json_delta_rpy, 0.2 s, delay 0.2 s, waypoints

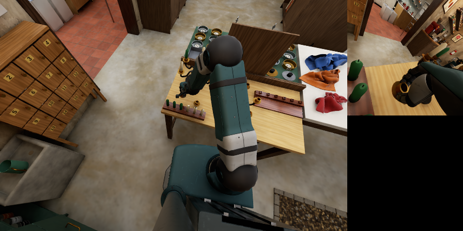R 557 214 90, 0 -1 -100, 93 38 0, 21, tips 15 29 124, 24 66 125, 7 65 125. Base. Camera 1 184 886, 43 7 -90, 17 -98 0

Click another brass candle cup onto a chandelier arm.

{"arm": {"position": {"x": -26.5, "y": -72.8, "z": 53.6}, "rotation": {"roll": -0.9, "pitch": 0.1, "yaw": -5.7}, "grip": 0.07, "thumb": {"thumb_x": 1.9, "thumb_y": 18.0, "thumb_z": -5.6}, "index": {"index_x": -1.8, "index_y": -9.6, "index_z": -2.6}, "middle": {"middle_x": -0.4, "middle_y": -8.7, "middle_z": -3.1}}}
